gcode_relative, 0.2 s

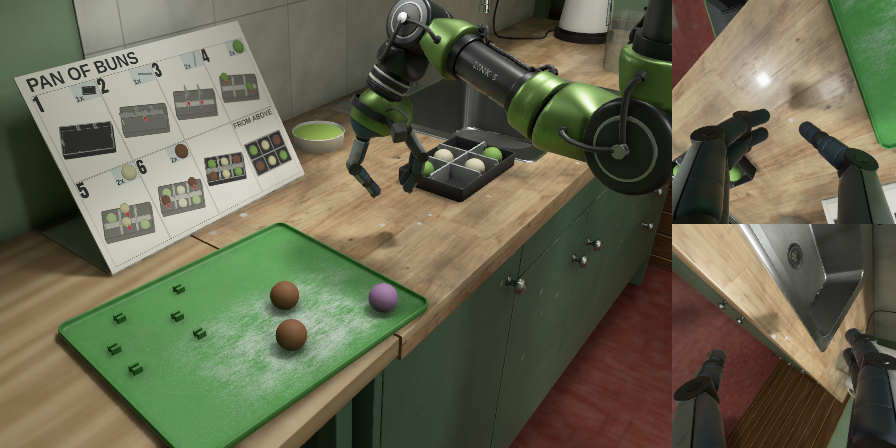R 507 -299 128, 63 -11 -77, 76 -13 64, 126, tips 0 -75 146, 12 74 147, -12 74 147. L 412 327 90, -4 -15 -99, 25 95 -16, 32, tips 0 25 145, 12 -24 146, -12 -24 147. Base. Camera -366 783 540, 78 -37 -50, -43 -90 -1

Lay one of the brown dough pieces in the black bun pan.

T2 G91 G1 X-19.6 Y42.5 Z-0.1 A-0.1 B-0.3 C1.0 S32.9
